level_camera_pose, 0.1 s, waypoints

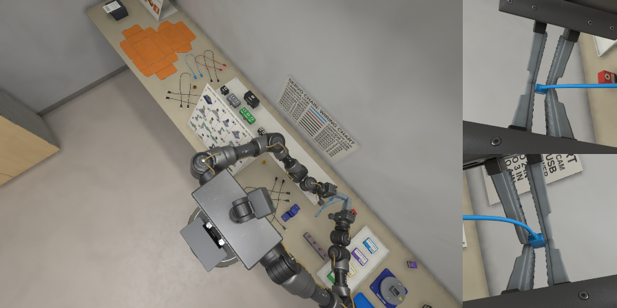R 704 1255 181, 39 11 91, 14 -99 5, 15. L 681 1252 197, 94 12 -30, -14 99 -5, 15. Base. Camera 2284, 6 94 32, 100 -6 0
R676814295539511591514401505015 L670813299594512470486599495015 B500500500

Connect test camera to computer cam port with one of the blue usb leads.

R676814295539511591514401505027 L670813299594512470486599495000 B500500501
